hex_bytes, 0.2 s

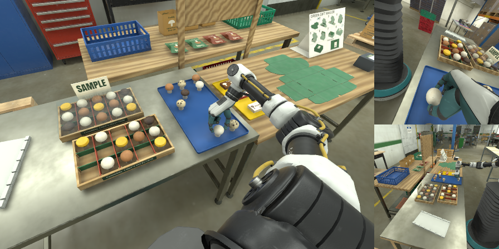R 140 575 513, 6 96 -26, -97 -1 -25, 27, tips 15 17 124, 15 73 125, 6 44 74, -10 41 65, -22 39 59. Base. Head -43 46. Camera 1471, 1 73 68, 100 -1 0

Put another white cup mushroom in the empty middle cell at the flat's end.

8247FE786800800800E1E8008168008007FA80C8008007F38017FF7DC8008007E6800800800800800
